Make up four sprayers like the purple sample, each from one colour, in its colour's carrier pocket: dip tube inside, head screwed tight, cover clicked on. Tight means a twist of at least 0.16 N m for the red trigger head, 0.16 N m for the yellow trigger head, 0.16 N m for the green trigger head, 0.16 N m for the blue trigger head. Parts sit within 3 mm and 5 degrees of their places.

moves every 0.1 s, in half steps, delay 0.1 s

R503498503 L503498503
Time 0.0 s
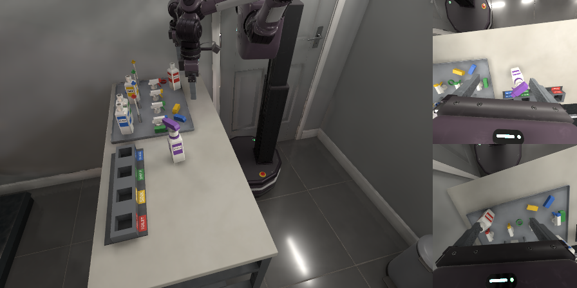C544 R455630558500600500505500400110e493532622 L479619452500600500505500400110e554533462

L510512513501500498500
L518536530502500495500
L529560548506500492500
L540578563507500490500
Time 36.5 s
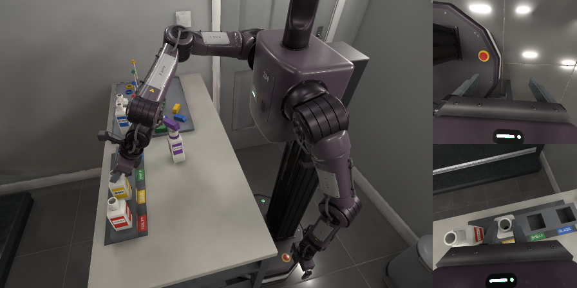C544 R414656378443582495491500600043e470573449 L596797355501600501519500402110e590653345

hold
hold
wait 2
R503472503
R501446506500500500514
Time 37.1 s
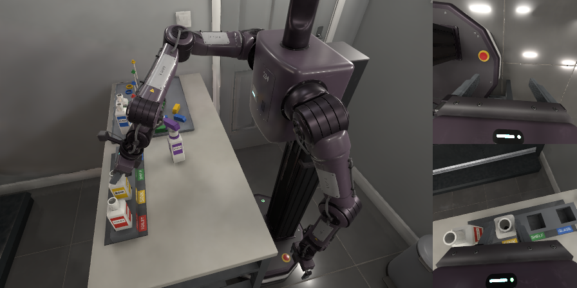C544 R414657378443582495491500600042e470573449 L596797355501600501519500402110e590653345

R497436519e502460518
R495440536
R484454568500498500500
R476474594
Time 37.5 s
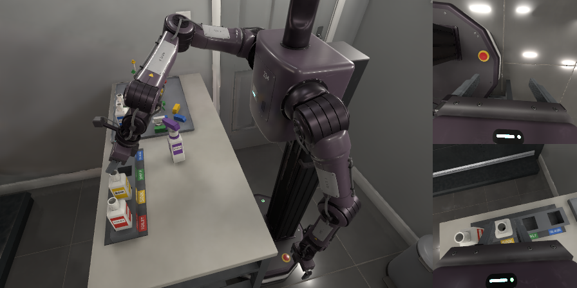C544 R413644382443582495491500600042e470565454 L596797355501600501519500402110e590653345

R471488610500498500500
R471496618500498500500
R471498618500496500500e508492609
R471498618500496498500e516494605
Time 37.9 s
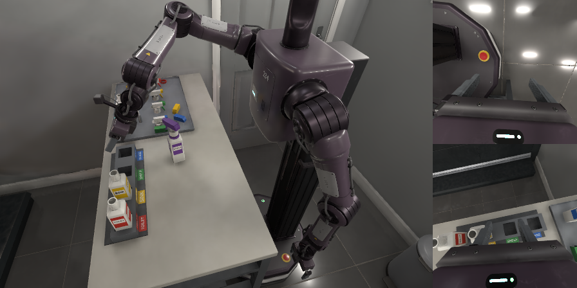C544 R407641405443582494489500599056e469562476 L596797355501600501519500402110e590653345

R472496620500496498500e521502604
R472498620500494500500e529506600
R471500618500494500500e533510591
R471500618500496500500e535512582
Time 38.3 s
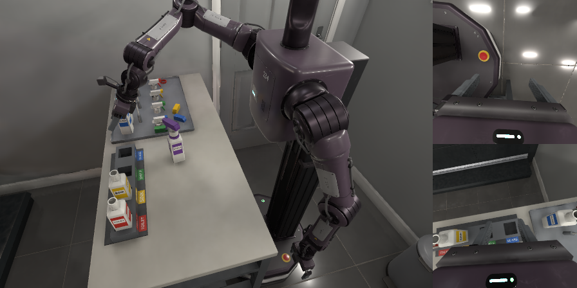C544 R400641435444582491484500599056e476562505 L596797355501600501519500402110e590653345

R469498619500496500500
R471498618500496500500
R471498618500496500500
R471498616500496500500
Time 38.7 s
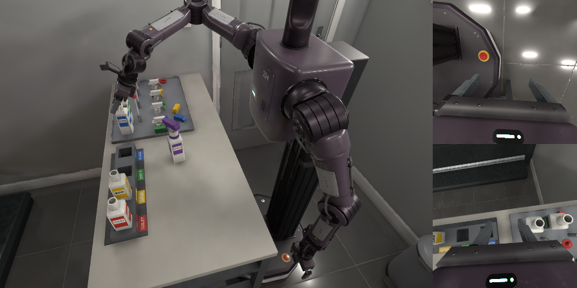C544 R394641458444582489482500598056e483565518 L596797355501600500519500402110e590653345

R471498616e531530544
R470500614500498500500e527526535
R476508603e517514520
R479514583500498500500
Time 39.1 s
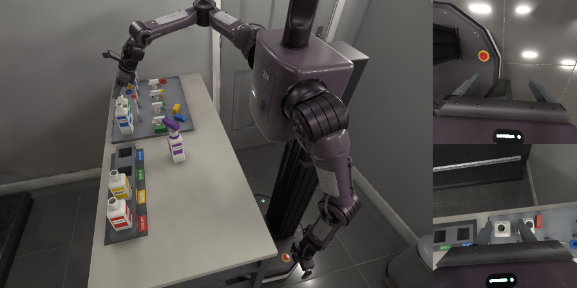C544 R388641485445582488479500598056e491571528 L596797355501600500519500402110e590653345

R488524552
R498530525
R499516506
R502504500
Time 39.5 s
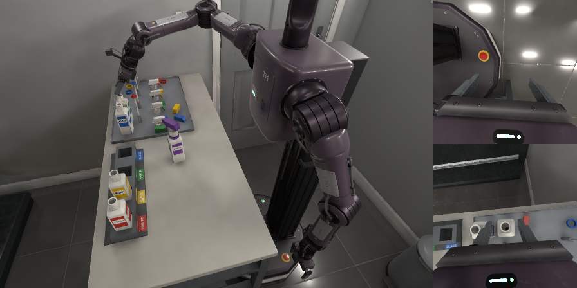C544 R385646498445583487478501598056e493573530 L596797355501600500519500402110e590653345

hold
hold
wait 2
R503496495
R502496493
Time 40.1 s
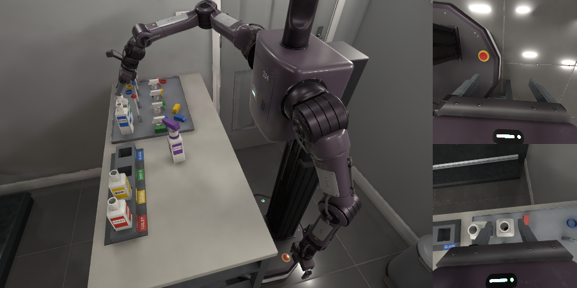C544 R385647498445582487478501598056e493574530 L596797355501600500519500402110e590653345

R502496493
hold
hold
R502500500
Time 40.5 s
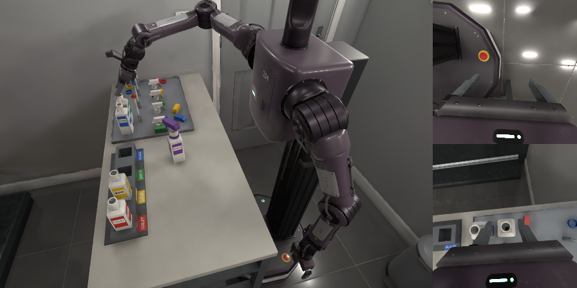C544 R385647497445582487478501598056e492573529 L596797355501600500519500402110e590653345

R502514500
R501528498502500500500
R502536500
R502534500500500502460
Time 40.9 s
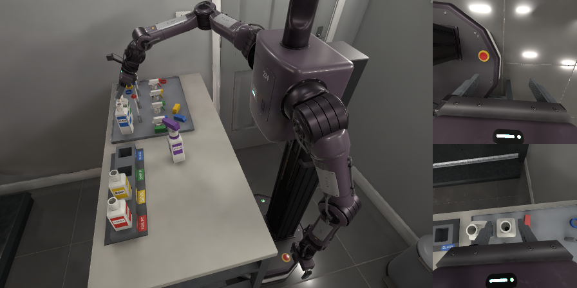C544 R384652497445583488478500598056e492574529 L596797355501600500519500402110e590653345

R504524499500500502460
R504510499500500500460
R504502499
R501498498500500500460
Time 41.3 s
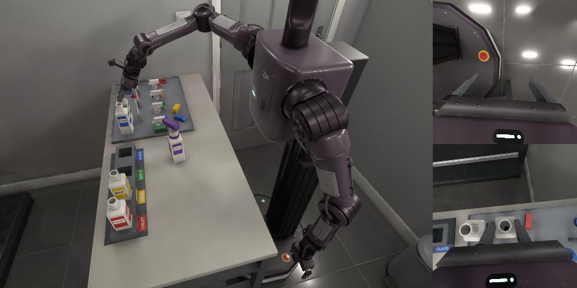C544 R384657497445583488478500598027e491576529 L596797355501600500519500402110e590653345

R501498498
hold
hold
R504472499
R502442500
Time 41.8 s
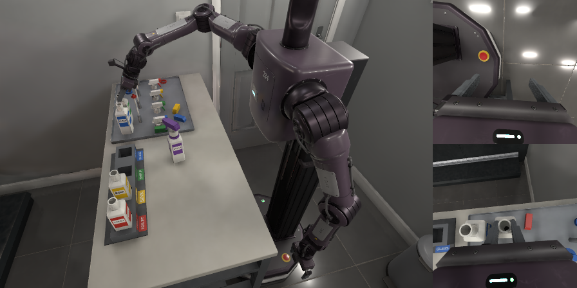C544 R385656497445583488478500598025e491576529 L596797355501600500519500402110e590653345

R501412498
R503392497e508464498
R503382497500498500500e507456494
R503386495
